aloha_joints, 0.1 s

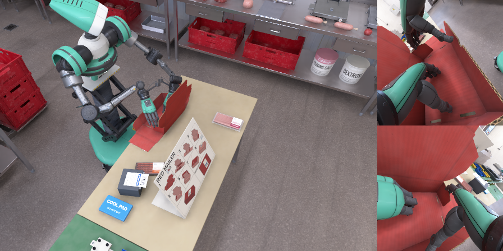R joints 47 22 -55 106 7 -105 88, 510 -74 864, 8 7 -99, 81 -59 2, 96, tips 15 -36 106, 22 131 106, 4 131 108, -13 131 104, -31 125 83. L joints 48 23 -42 80 70 -74 -51, 529 50 815, 2 -1 -100, -15 99 -2, 90, tips 14 8 124, 21 -98 125, 4 -97 124, -13 -100 122, -28 -98 106. Torso joints 248. Base. Camera 1261 -934 2119, -33 56 -77, 86 51 1
[0.842, 0.409, -0.736, 1.395, 1.230, -1.287, -0.884, 0.94, 0.014, 0.008, 0.124, 0.021, -0.098, 0.125, 0.004, -0.097, 0.124, -0.013, -0.100, 0.122, -0.028, -0.098, 0.106, 0.826, 0.387, -0.968, 1.853, 0.128, -1.833, 1.539, 1.00, 0.015, -0.036, 0.106, 0.022, 0.131, 0.106, 0.004, 0.131, 0.108, -0.013, 0.131, 0.104, -0.031, 0.125, 0.083, 0.248, 0.000, 0.000, 0.000]

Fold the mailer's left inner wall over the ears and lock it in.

[0.833, 0.396, -0.746, 1.345, 1.229, -1.275, -0.916, 0.92, 0.015, 0.005, 0.125, 0.021, -0.098, 0.126, 0.004, -0.098, 0.125, -0.013, -0.100, 0.122, -0.028, -0.099, 0.105, 0.813, 0.414, -0.905, 1.857, 0.245, -1.807, 1.468, 1.00, 0.015, -0.037, 0.106, 0.022, 0.126, 0.110, 0.006, 0.126, 0.110, -0.013, 0.131, 0.104, -0.031, 0.125, 0.083, 0.247, 0.000, 0.000, 0.000]
